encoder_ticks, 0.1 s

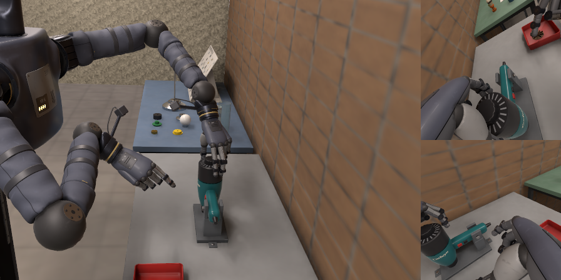R joints 49 26 -87 134 -5 -104 143, 425 -4 190, 45 55 -71, 77 -63 0, 58, tips 15 -3 124, 15 97 125, 6 43 74, -10 40 66, -21 39 60. L joints 103 41 -124 97 107 -28 -15, 557 129 176, 0 1 -100, -51 86 1, 87, tips 15 4 124, 24 -98 125, 6 -98 125, -10 -40 66, -22 -39 59. Torso joints 739. Camera 612 -1001 735, -5 92 -39, 100 8 5
2604,2349,1056,3574,1987,862,3670,58,15,-3,124,15,97,125,6,43,74,-10,40,66,-21,39,60,3217,2517,640,3152,3264,1729,1877,87,15,4,124,24,-98,125,6,-98,125,-10,-40,66,-22,-39,59,739

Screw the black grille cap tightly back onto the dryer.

2604,2348,1056,3573,1987,862,3670,58,15,-3,124,15,97,126,6,44,74,-10,40,66,-21,39,60,3282,2487,547,3202,3060,1798,2225,88,15,5,124,24,-97,125,6,-98,125,-10,-40,65,-21,-39,59,739
